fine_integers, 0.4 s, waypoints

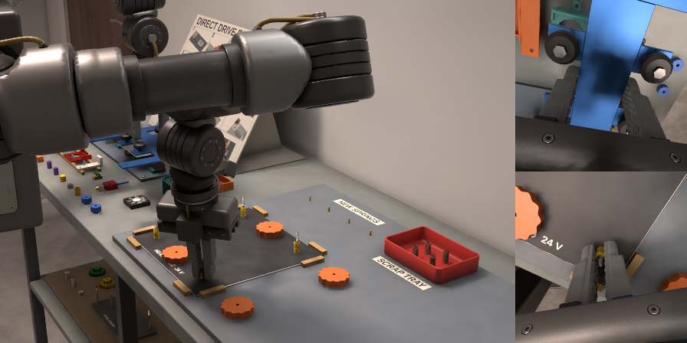R 367 -103 897, 10 11 -99, 75 -66 0, 9. L 402 277 975, 0 0 -100, -99 -13 0, 44. Camera 15 -1104 1456, 38 86 -36, 91 -41 -1
36659,-10299,89663,-27973,-12724,-2104,900,40241,27655,97463,23611,-20700,58,4361

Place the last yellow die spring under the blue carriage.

36672,-10292,89450,-27981,-12693,-2133,531,40249,27642,97551,23613,-20703,68,3363
